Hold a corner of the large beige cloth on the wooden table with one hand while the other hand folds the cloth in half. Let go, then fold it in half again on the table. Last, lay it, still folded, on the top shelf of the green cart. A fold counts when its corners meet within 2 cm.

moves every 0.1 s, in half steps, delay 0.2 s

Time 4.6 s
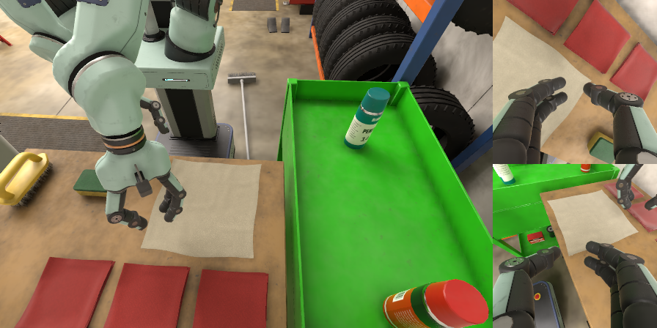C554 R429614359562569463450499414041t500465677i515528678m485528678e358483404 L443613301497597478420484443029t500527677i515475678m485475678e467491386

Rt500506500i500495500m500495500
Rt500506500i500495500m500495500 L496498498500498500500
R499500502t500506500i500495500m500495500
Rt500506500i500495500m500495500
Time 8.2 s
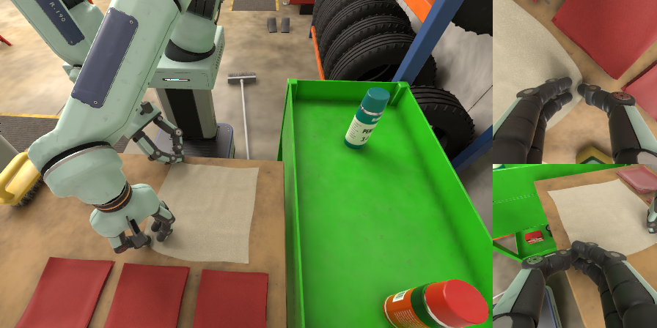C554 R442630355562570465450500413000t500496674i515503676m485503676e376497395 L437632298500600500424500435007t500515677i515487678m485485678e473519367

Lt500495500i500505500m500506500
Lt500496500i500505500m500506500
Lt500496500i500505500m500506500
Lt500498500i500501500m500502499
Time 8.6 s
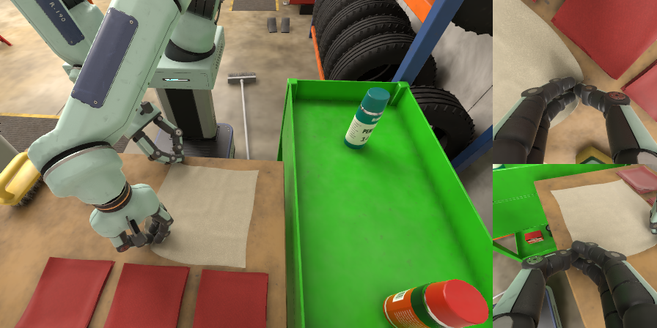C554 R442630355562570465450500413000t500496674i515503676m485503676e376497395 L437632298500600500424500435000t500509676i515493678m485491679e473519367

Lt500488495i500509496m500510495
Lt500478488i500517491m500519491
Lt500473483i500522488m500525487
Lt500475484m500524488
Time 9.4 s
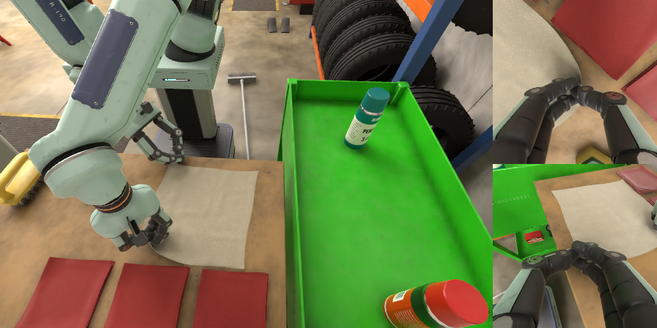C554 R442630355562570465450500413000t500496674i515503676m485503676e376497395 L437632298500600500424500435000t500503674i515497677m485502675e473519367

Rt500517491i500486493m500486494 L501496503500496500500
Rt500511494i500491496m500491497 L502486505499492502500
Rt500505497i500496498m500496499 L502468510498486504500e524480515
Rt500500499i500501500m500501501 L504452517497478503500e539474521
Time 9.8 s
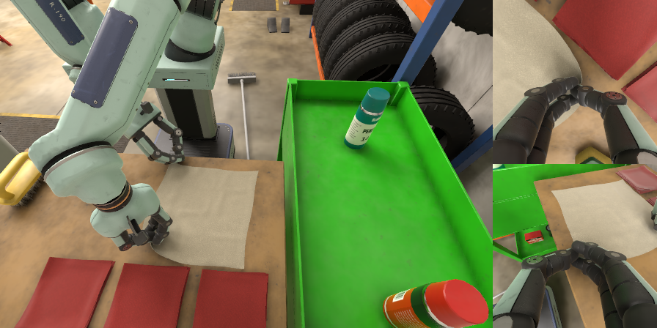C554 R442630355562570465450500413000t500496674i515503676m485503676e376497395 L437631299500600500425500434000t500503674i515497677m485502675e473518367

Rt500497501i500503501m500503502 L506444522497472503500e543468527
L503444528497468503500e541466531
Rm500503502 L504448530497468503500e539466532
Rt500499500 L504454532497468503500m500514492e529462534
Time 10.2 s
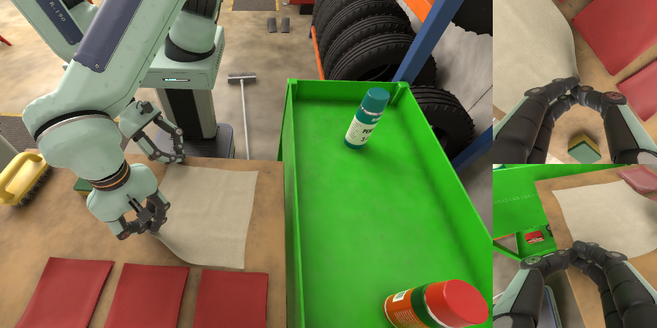C554 R442630355562570465450500413000t500493675i515505677m485504676e376497395 L438621303498600497438497422000t500503674i515497677m485502675e479513371

Rt500499500 L505462535497468503500e515456537
L506466537497468503500t500504502i500497501m500492503
Rt500499500m500504502 L507472540497468503500
Ri500499500 L506476542497468503500t500502501i500499500m500494502
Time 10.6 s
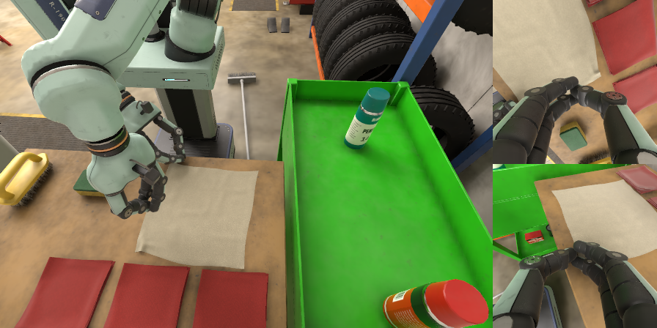C554 R442630355562570465450500413000t500492675i515506677m485504676e376497395 L439612310497600493458492410000t500503674i515497677m485502675e485504379

L504482541497470503500t500501500i500502499m500496501
L504486541497472501500
L505490535497476501500t500502500m500495501
L503494523498482499500t500503500i500501499m500494502
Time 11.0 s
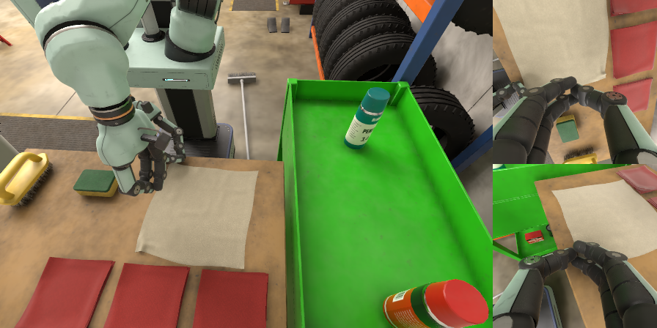C554 R442630355562570465450500413000t500492675i515506678m485504676e376497395 L440607318497599489480488403000t500503674i515494678m485500675e486494388

L503498512500490500500t500506501i500499500m500492503
Ri500499500 Lt500505501m500492503
L500500500500500500500
Lt500505501m500491503
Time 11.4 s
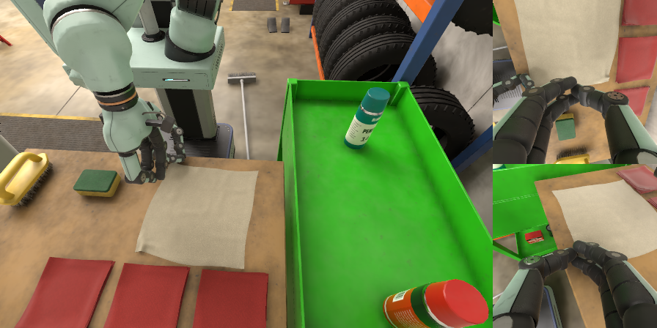C554 R442630355562570465450500413000t500492675i515506678m485504676e376497395 L440606323499599487491487401000t500504673i515494677m485500675e485489393

Lt500506501m500490503
R498508504 L500504496500504500500t500510502i500496501m500486504
R498502504m500503502 L499508491503508499500t500521503i500485502m500474505
R496494498 L499516482503516497500t500531503i500481501m500471505
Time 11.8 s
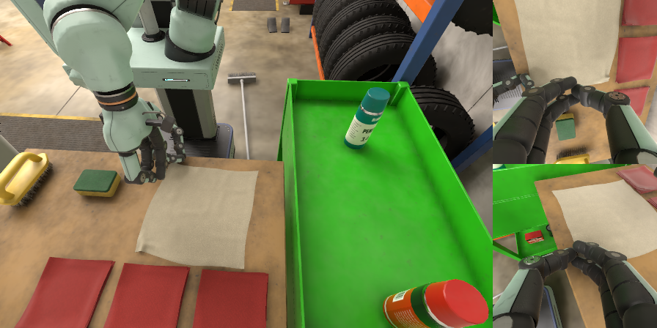C554 R442630355562570465450500413000t500491675i515505678m485504676e376497395 L440606323499599487491487401000t500505673i515494677m485501674e485489393

R495488491 L497524472505526498500t500529502i500476500m500469503
R496490485 L494530467505532498500t500515501
R494500478t500506498i500495498m500496498e480506485 L496532463505534498500t500505500i500490500
R495512481t500516492i500487494m500488494e486514481 L494532463503534497500t500500501i500497500m500497500
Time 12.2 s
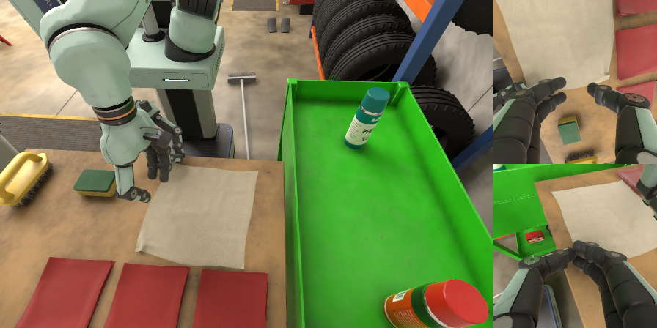C554 R442628354561571465451500413000t500491675i515505678m485507678e374496396 L440610318498600490476490403043t500536676i515472678m485469679e485494388

R496516489t500517491i500486493m500486493 L494532463503534497500t500499500m500501500
R500516500t500510495i500491496m500492497 L494532463506536496500t500498500
R501514503t500512494i500490495m500491496 L496532463506536496500
Rt500521488i500483491m500484493 L494534463503534497500m500501500
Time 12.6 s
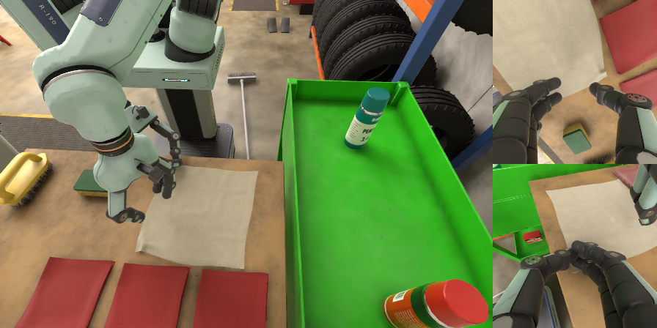C554 R441630351561571465450500413000t500494674i515503677m485504676e372498393 L439616311498600494455494411050t500538676i515466678m485464678e485504379

R501514503t500523487i500482490m500483492 L497534462503534497500t500499500
R500514504 L496530463503532497500i500501500m500501500
L496530468503530497500
L498528475503522499500t500499501m500501500
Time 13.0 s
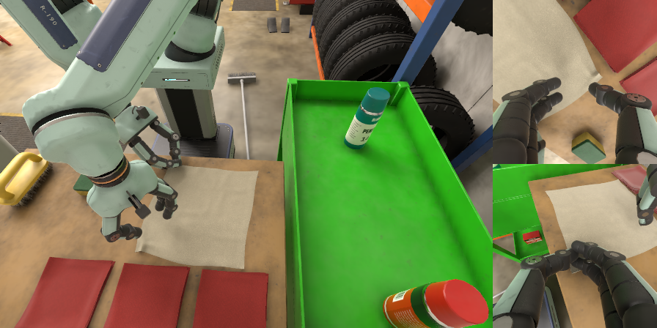C554 R441630350562570465450500413000t500496673i515503677m485503675e372498393 L438623303500600499431499427048t500536676i515466678m485466678e483515371

Rm500483492 L497526486503512499500
L499524493501506498500t500499500
L499522497
L501516498
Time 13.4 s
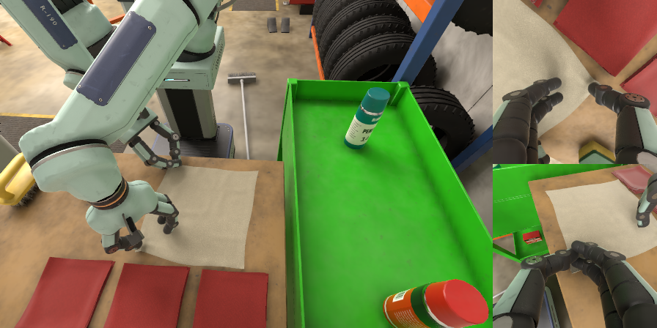C554 R441630350562570465450500413000t500496673i515503677m485503675e372498393 L437628299501600502422502437046t500535677i515467678m485466678e481524366

L500512500
L500508500
Rt500522488
Lt500501501
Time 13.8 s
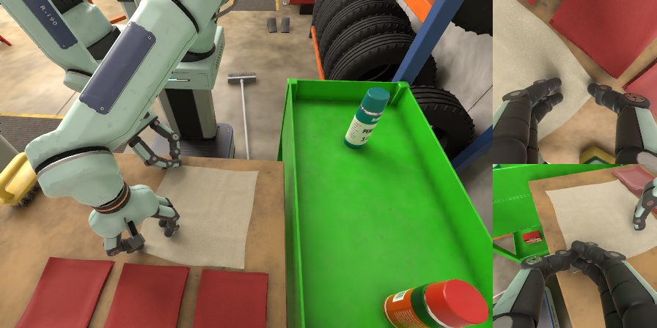C554 R441630350562570465450500413000t500496673i515503677m485503675e372498393 L437632298502600501422502438045t500534676i515467678m485467678e480526365

hold
Lm500501500
L502508501t500498501i500504500m500505500
L505508504t500496500i500505500m500506500
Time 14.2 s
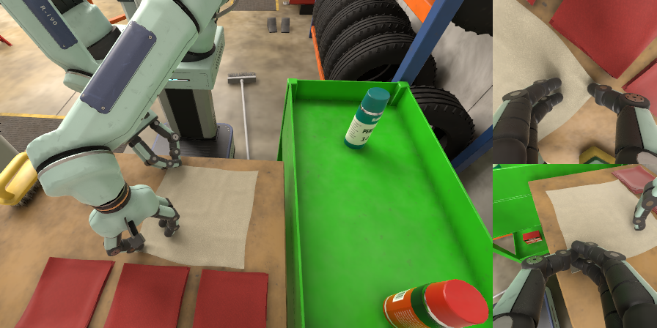C554 R441630351562570465450500413000t500496674i515503677m485503675e372498393 L437632298501600501422501438045t500534676i515467678m485467678e481526365

L507510505t500495500i500505500m500506500
L507510505t500495500i500505500m500506500
L507508505t500496500i500505500m500506500
L508508506t500496500i500505500m500505500
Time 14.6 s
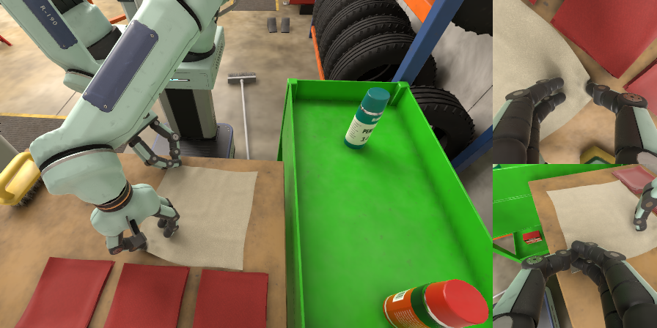C554 R441630351562570465450500413000t500496674i515503677m485503675e372498393 L438632299501600501422501438035t500530676i515472678m485472678e481525366

L508508506t500496501i500505500m500506500
L507508505t500496501i500505500m500505500
L507508503t500496501i500505500m500505500
L509508504t500496500i500505500m500506500
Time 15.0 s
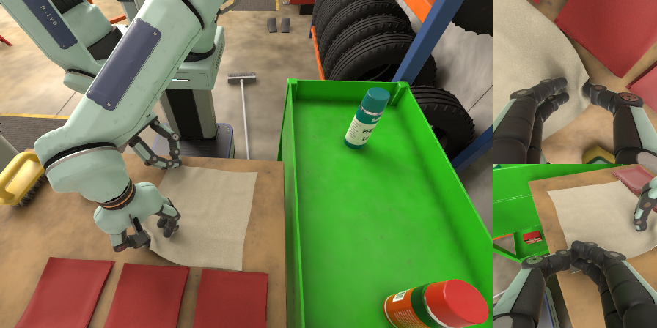C554 R441630351562570465450500413000t500496674i515503677m485503675e372498393 L439632300501600501421501438024t500525676i515478678m485479678e482525366

L508510506t500495500i500505500m500506500
L508508506t500496500i500505500m500506500
L507508505t500496501i500505500m500505500
L507508505t500497501i500505500m500505500
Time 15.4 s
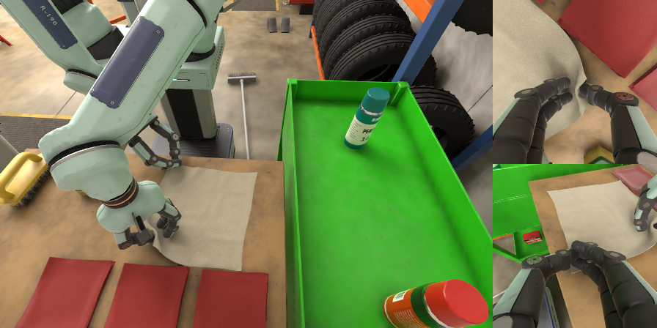C554 R441630351562570465450500413000t500496674i515503677m485503675e372498393 L440632301501600501421501438011t500519676i515484678m485486678e483524367

L507508505t500496501i500505500m500505500
L507508505t500496500i500505500m500506500
L506508502t500496500i500505500m500506500
L504508502t500496501i500505500m500505500
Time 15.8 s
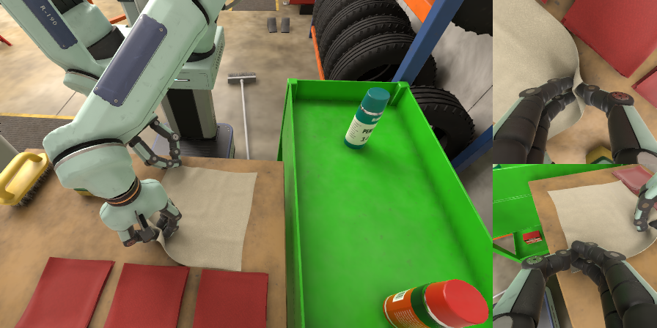C554 R441630351562570465450500413000t500496674i515503677m485503675e372498393 L441632301501600501421502438000t500513676i515490678m485492678e484523367

Li500505500
Lt500493497i500506497m500507497
Lt500482491i500515493m500517492
Lt500472484i500523488m500524487
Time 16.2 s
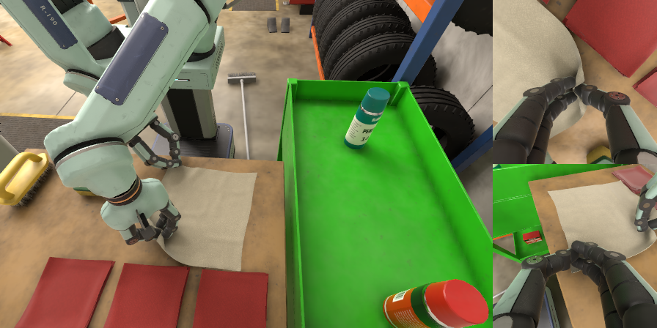C554 R441630351562570465450500413000t500496674i515503677m485503675e372498393 L441631302501600501421502438000t500511677i515493679m485494679e484523367

Lt500471484i500524488m500525487
hold
hold
L503498503499494502500
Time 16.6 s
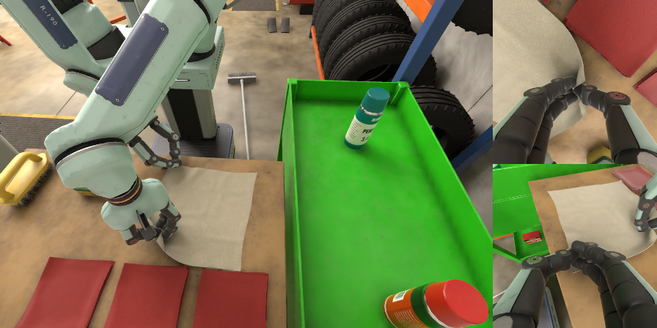C554 R441630351562570465450500413000t500496674i515503677m485503675e372498393 L441631302501600501421502438000t500510676i515495678m485495679e484523367

L503486508499488502500
L502464512497482503500
L500446515496476505500
L503442519496470505500
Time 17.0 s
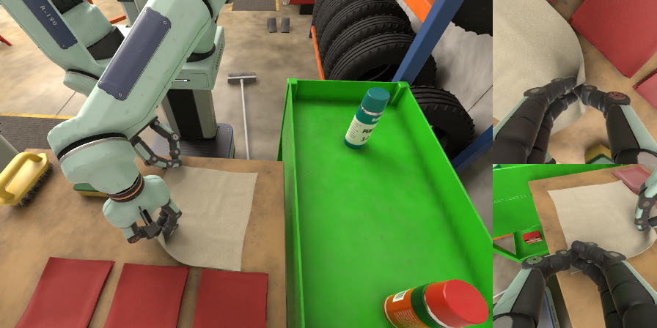C554 R441630350562570465450500413000t500496674i515503677m485503675e372498393 L442630303500600500425501434000t500510676i515495678m485495679e485521368

L503446523496468505500
L501452524496468505500
L502456527497468503500
L503462529497468503500
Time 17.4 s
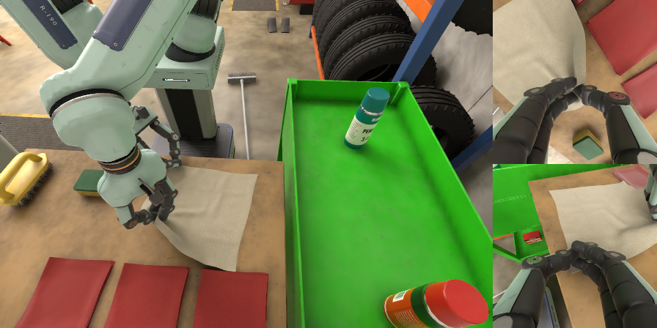C554 R441630350562570465450500413000t500496674i515503677m485503675e372498393 L442618307497600496441495419000t500510676i515495678m485495679e487510375

L502468531497468503500
L503474534497468503500
L500478535497468503500
L503484534496468500500
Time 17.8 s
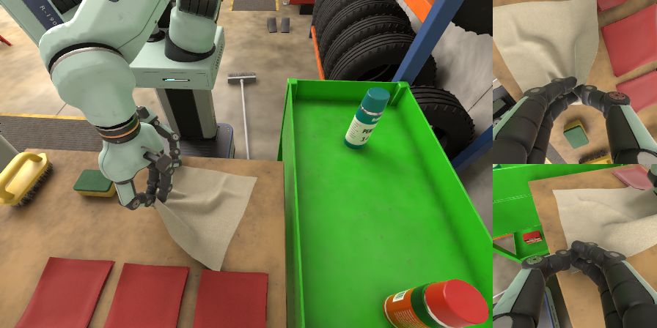C554 R441630350562570465450500413000t500496674i515503677m485503675e372498393 L442610314497600492462491408000t500510676i515495678m485495679e488500383

L502488531496472500500
L501492524497480501500
L502496516500486500500
hold
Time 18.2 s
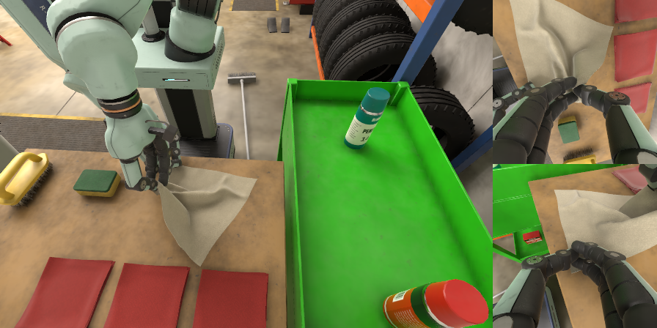C554 R441630350562570465450500413000t500496674i515503677m485503675e372498393 L442606320498599487483487402000t500510676i515495678m485495679e487492391

hold
hold
hold
L500500500
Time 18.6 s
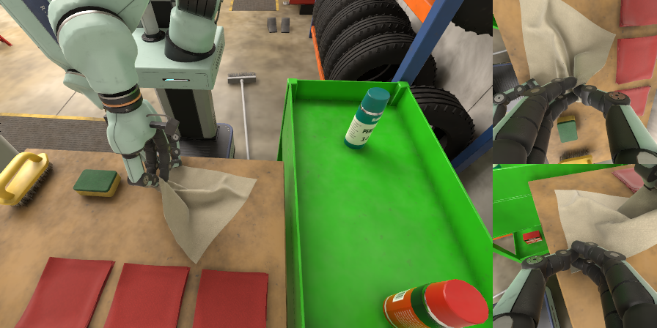C554 R441630350562570465450500413000t500496674i515503677m485503675e372498393 L442606322499599487487487402000t500510676i515495678m485495679e486490392

hold
hold
hold
hold
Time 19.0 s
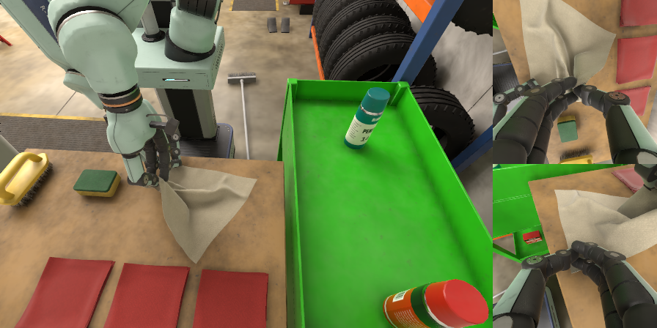C554 R441630350562570465450500413000t500496674i515503677m485503675e372498393 L442606322499599487487487402000t500510676i515495678m485495679e486490392

hold
hold
L501500498499498502500
hold
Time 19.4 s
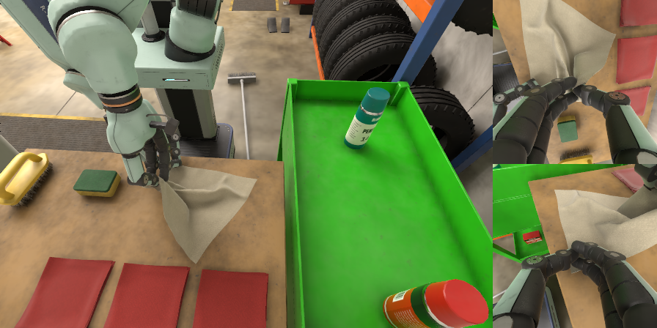C554 R441630350562570465450500413000t500496674i515503677m485503675e372498393 L442606322499599487487487402000t500510676i515495678m485495679e486490392

L500500500500500500500
hold
L500502500
R500508504 L499502506498496499500
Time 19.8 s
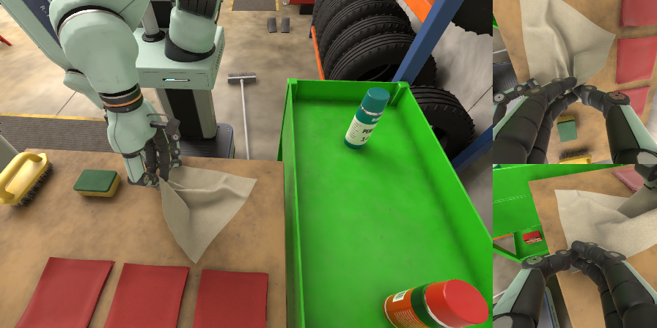C554 R441630350562570465450500413000t500496674i515503677m485503675e372498393 L442606322498599487488487402000t500510676i515495678m485495679e486490393

R498502506 L499504517497490501500
R485490511 L496506529496480500500
R466478518 L497510538494474499500
R442470523m500482491 L497516542494470499500
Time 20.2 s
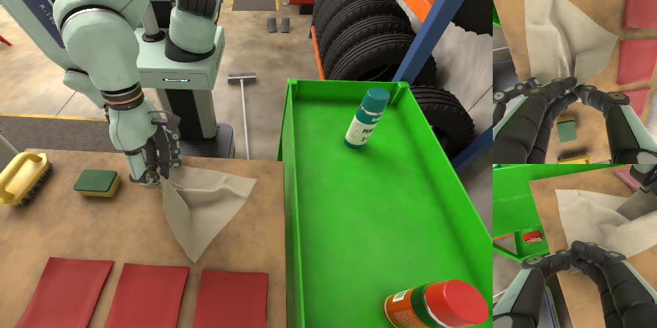C554 R441630351561571465451500413000t500496674i515503677m485503676e372498393 L442607324499599486493486401000t500510676i515495678m485495679e486489394

R426472531e435466514 L498524540494468499500
R415474535e426468516 L500532535494466499500
R414474537t500520488i500484491m500484492e424470520 L499538532494466499500
R417476536t500514492i500489494m500489495e425472522 L500544530494466498500
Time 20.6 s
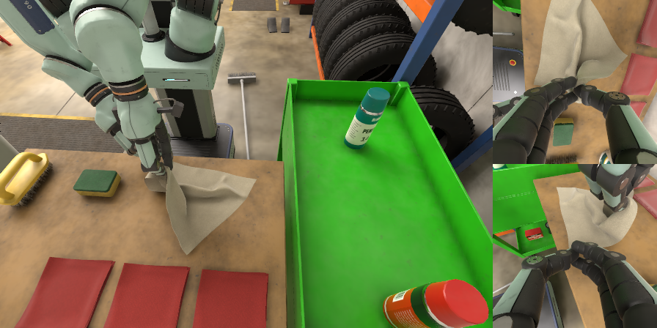C554 R428624357561571465450500413000t500496674i515503677m485503676e363491396 L442611332503598481515481403000t500509676i515495678m485496679e482484398

R426478531t500509495i500492496m500493497 L499550528494468498500
R442484523t500504497i500496498m500497498 L499558523494468498500e457514473
R463492515t500499500i500501500m500501500 L499558522496470498500e454518470
R484496506t500497501i500503501m500503501 L500548515496478498500e459516474
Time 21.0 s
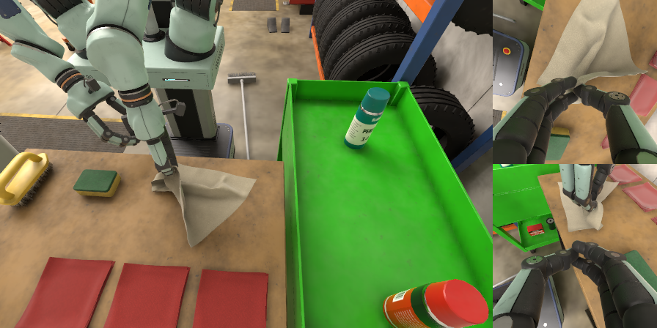C554 R411619364561571465450500413000t500495674i515504677m485504676e348485401 L442621338509597478537477410000t500509676i515495678m485496679e474483396

Rt500497501 L499530508496486498500e470510483
L500514504e486506492
Rm500502501 L501504503500498500500e494502498
hold
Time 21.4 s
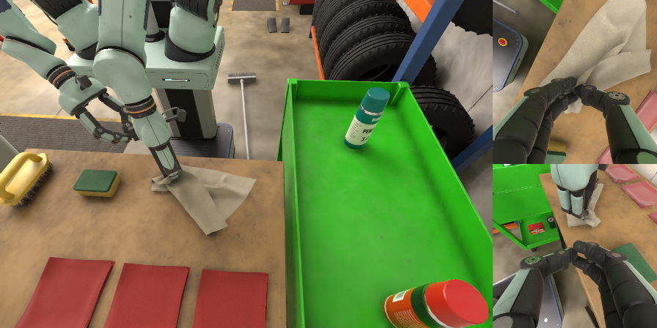C554 R407618365561571465451500413000t500493675i515506678m485506677e343484403 L442629341513597478550474417000t500509676i515495678m485496679e466487390

hold
Rt500510495i500492496m500492496
Rt500520489i500484492m500484492
Rt500522486i500481490m500482490
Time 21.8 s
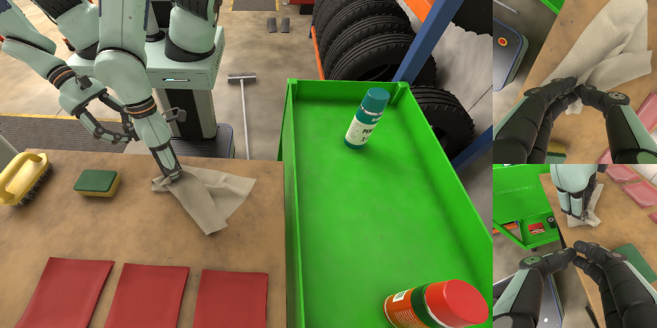C554 R407618365561571465451500413000t500492675i515507678m485507678e343484403 L442629341513597478550474417000t500509676i515495678m485496679e465487390

Rt500515491i500487493m500488494
Rt500509495i500492496m500493497
Rt500503498i500497499m500497499
Rt500497501i500502501m500502501
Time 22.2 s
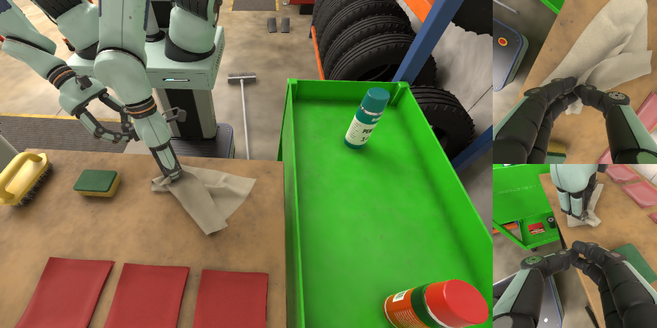C554 R408618365561571465451500413000t500496673i515504676m485504676e343484403 L442629341513597478550474417000t500509676i515495678m485496679e465487390

Rt500496502i500503502m500504502
Ri500503501
Rm500502501
hold
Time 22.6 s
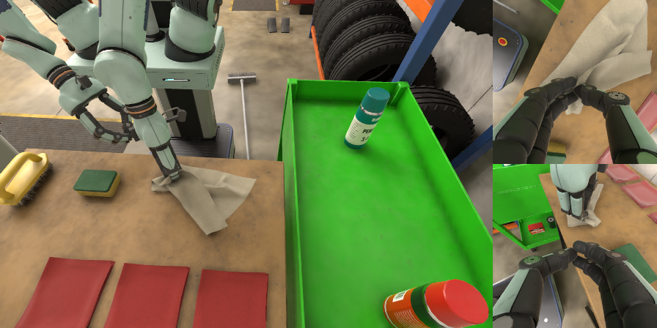C554 R408618365561571465451500413000t500492674i515506678m485507677e343484403 L442629341513597478550474417000t500509676i515495678m485496679e465487390

Rt500510495i500492496m500491496
Rt500520489i500483492m500483492
Rt500523486i500481490m500480490
Rt500516491i500487493m500487493
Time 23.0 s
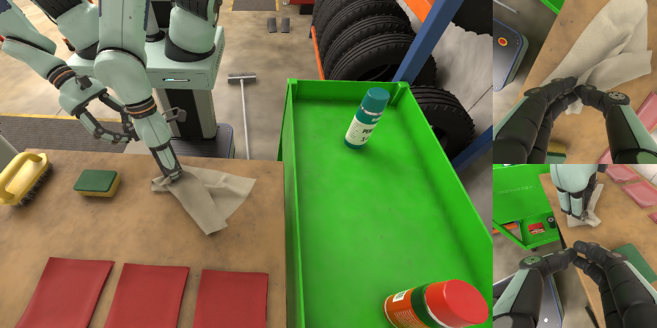C554 R408618365561571465451500413000t500493674i515506677m485506677e343484403 L442629341513597478550474417000t500509676i515495678m485496679e465487390

Rt500510495i500492496m500492496
Rt500504498i500497499m500497498
Rt500498501i500501501m500501501
Rt500496501i500503501m500503501
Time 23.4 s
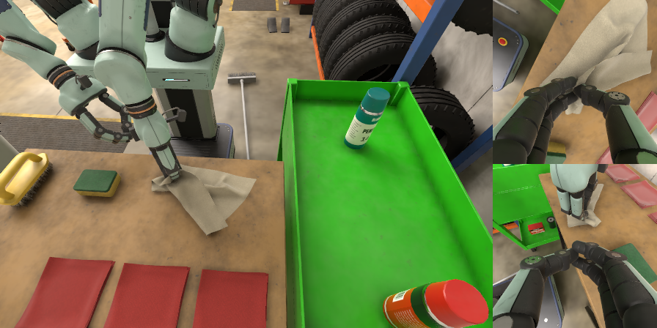C554 R408618365561571465451500413000t500495673i515504676m485504676e343484403 L442629341513597478550474417000t500509676i515495678m485496679e465487390

Rt500496501i500503501
hold
Ri500500501
Rt500511495i500491496m500492496
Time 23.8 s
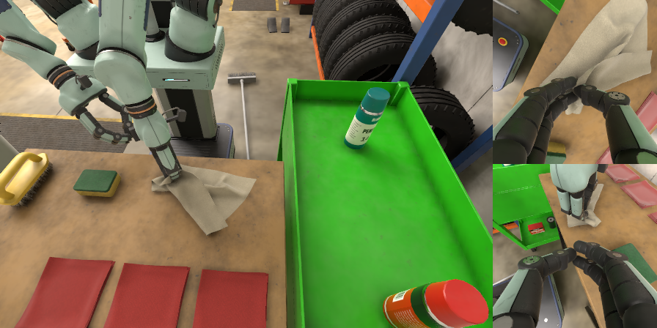C554 R408618365561571465451500413000t500491674i515507678m485507677e343484403 L442629341513597478550474417000t500509676i515495678m485496679e465487390

Rt500521490i500483492m500483492
Rt500523487i500481489m500481490
Rt500516492i500487493m500487494
Rt500509495i500492496m500492496
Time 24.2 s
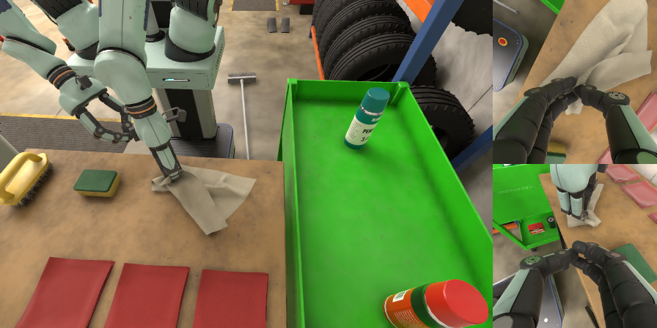C554 R408618365561571465451500413000t500496673i515504677m485504676e343484403 L442629341513597478550474417000t500509676i515495678m485496679e465487390

Rt500504498i500496498m500496498
Rt500498501i500501501m500501501
Rt500495502i500503502m500503502
Ri500502501
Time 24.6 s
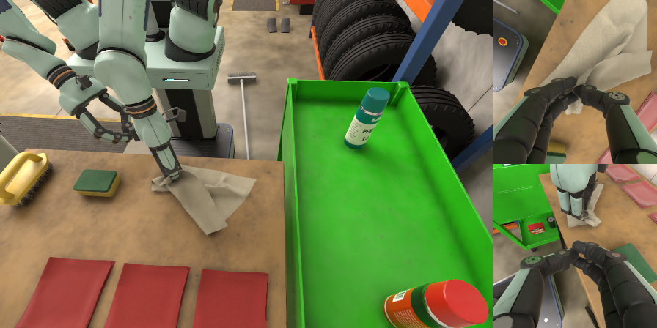C554 R408618365561571465451500413000t500495673i515505677m485505676e343484403 L442629341513597478550474417000t500509676i515495678m485496679e465487390

hold
Rt500505498i500496498m500496498
Rt500516493i500487494m500487494
Rt500524486i500480489m500480489
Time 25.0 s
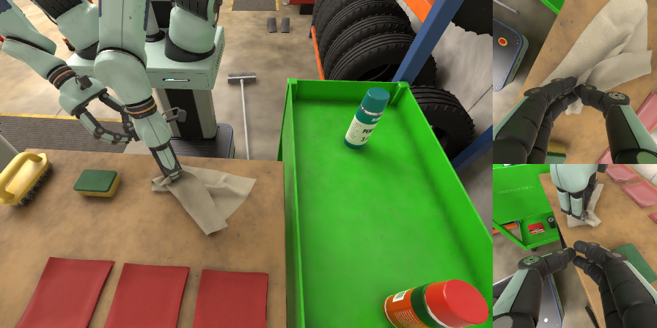C554 R408618365561571465451500413000t500491675i515507678m485507678e343484403 L442629341513597478550474417000t500509676i515495678m485496679e465487390

Rt500519489i500484492m500484492
Rt500512493i500490495m500489495
Rt500506496i500494497m500494497
Rt500501499i500499499m500499499
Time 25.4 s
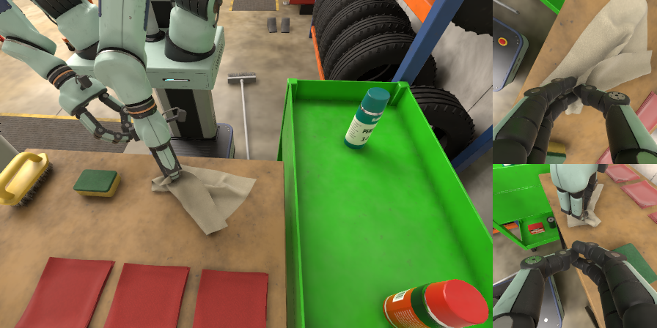C554 R408618365561571465451500413000t500496673i515504676m485504676e343484403 L442629341513597478550474417000t500509676i515495678m485496679e465487390

Rt500496501i500503501m500503501
Ri500503501m500503501
Rt500497501
Rt500498501
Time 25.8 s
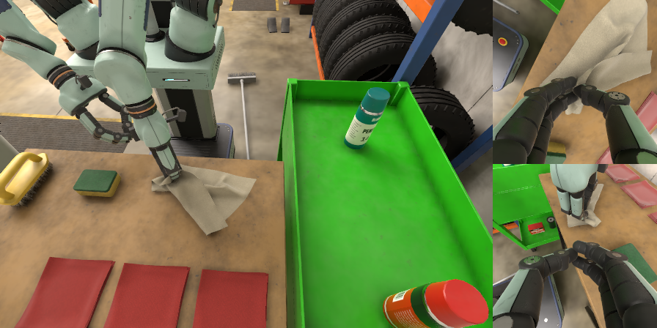C554 R408618365561571465451500413000t500493673i515506677m485506677e343484403 L442629341513597478550474417000t500509676i515495678m485496679e465487390

Rt500505499i500496499m500496499
Rt500516493i500488494m500487494 L499498497500502500500
Rt500524487i500480490m500480490 L498494490502508501500
Rt500516491i500486493m500486493 L497486481504516502500
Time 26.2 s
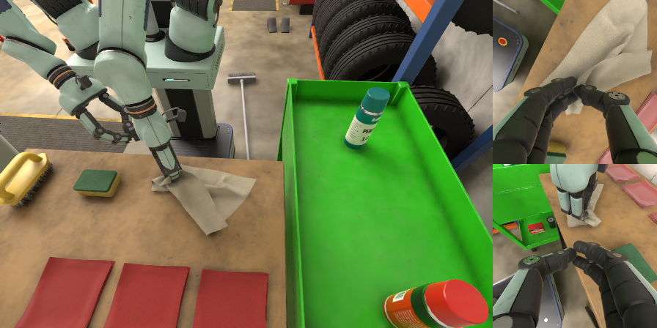C554 R408618365561571465451500413000t500492674i515507677m485507677e343484403 L442629341513597478550474417000t500509676i515495678m485496679e465487390

Rt500509495i500492496m500492496 L496478474506524502500
Rt500503498i500496499m500496499 L496472470507528503500
Rt500498501i500501501m500501501 L495470465507532503500
R505502498t500496501i500503501m500503501 L493470465509534504500
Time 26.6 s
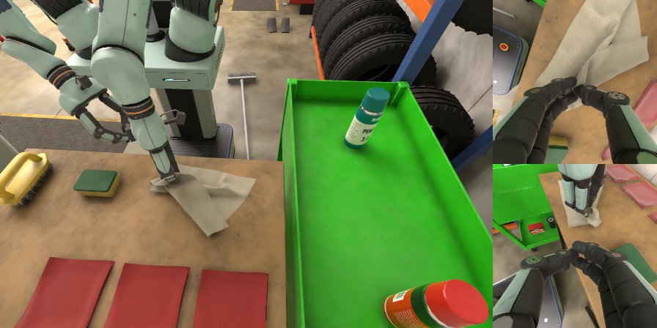C554 R408618365561571465451500413000t500495673i515504676m485504676e343484403 L441626337510597479539477411000t500509676i515495678m485496679e470487391

R515504496 L493474465510534502500
R534510486 L494480467510532502500
R554516475 L496484470513532501500
R571520467t500510495i500492496m500491496 L496486470513532501500
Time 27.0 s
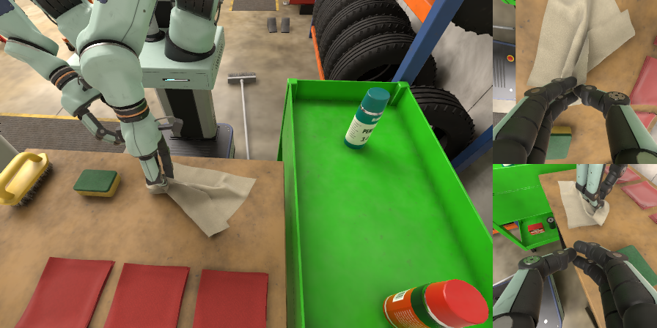C554 R410619364561571465451500413000t500491674i515507677m485507678e344484402 L440620330503599485516484403000t500509676i515495678m485495679e478490390

R580522465t500521490i500483492m500483492e567528476 L496488470513532501500
R585524465t500523487i500481490m500481490e567532476 L496488470512532498500
R585524465t500516492i500487494m500487494e567532481 L494490469512532498500
R572524468t500509495i500492496m500492496e561530485 L494494469509532499500
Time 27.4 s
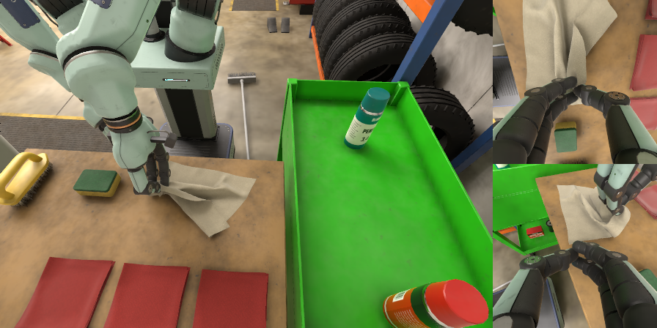C554 R423623358561571466451500413000t500495673i515505676m485504676e357489397 L439617325500600492496492400000t500509676i515496678m485495679e483495386

R556522476t500504498i500496499m500496498e549528486 L496502470506532501500
R537522485t500498501i500501501m500501501e535524489 L493508471504534500500
R516522494t500495501i500503501m500503501 L491514470503534499500
R503518497t500496501i500502501 L493518471500534500500
